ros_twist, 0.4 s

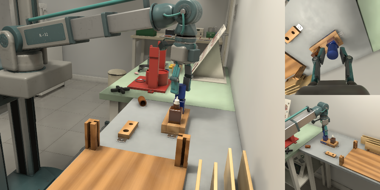R 754 -160 109, 0 -1 -100, 54 84 -1, 45. Camera 833 -936 345, -24 91 -33, 96 27 4

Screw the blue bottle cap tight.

twist: {linear: {x: 0.000, y: 0.000, z: 0.000}, angular: {x: -0.01, y: 0.00, z: 0.09}}
gripper: {position: 0.000}
